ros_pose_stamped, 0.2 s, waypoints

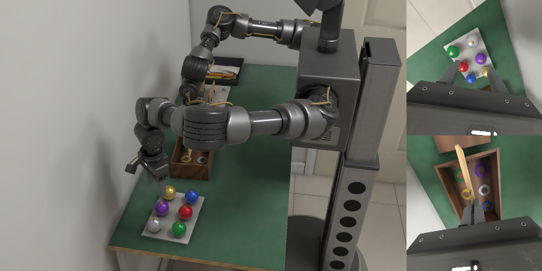R 498 35 126, 0 0 -100, -100 -7 0, 3. L 529 384 177, 0 0 -100, 75 -67 0, 63. Base. Camera 140 1292 1120, 19 -77 -61, -98 -22 -4
right_pose: {position: {x: 0.4980, y: 0.0348, z: 0.1261}, orientation: {x: -0.732, y: 0.681, z: 0.000, w: 0.001}}
right_gripper: {position: 0.0035}
left_pose: {position: {x: 0.5294, y: 0.3840, z: 0.1768}, orientation: {x: 0.913, y: 0.408, z: 0.001, w: 0.002}}
left_gripper: {position: 0.0631}
base: {forward: 0.0000, left: 0.0000, turn_left: 0.000}

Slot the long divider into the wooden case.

right_pose: {position: {x: 0.4964, y: 0.0509, z: 0.1181}, orientation: {x: -0.733, y: 0.681, z: 0.002, w: 0.000}}
right_gripper: {position: 0.0000}
left_pose: {position: {x: 0.5288, y: 0.3841, z: 0.1775}, orientation: {x: 0.913, y: 0.408, z: -0.002, w: 0.000}}
